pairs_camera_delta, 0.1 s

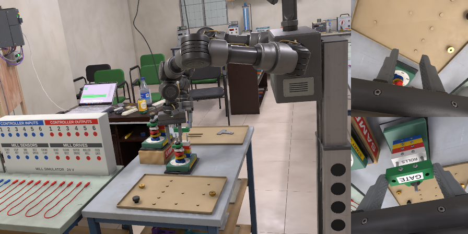R 31 43 1866, 1 100 -2, 95 -2 -32, 75. L -2 93 1570, 12 95 27, -99 11 4, 36. Base. Camera 746, -12 -95 -27

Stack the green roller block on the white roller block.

R: position x=-2 y=+4 z=-9 rotation rx=+0.1 ry=+0.1 rz=-0.4 grip=-17 | base forward=+0 left=+0 turn_left=+0.0
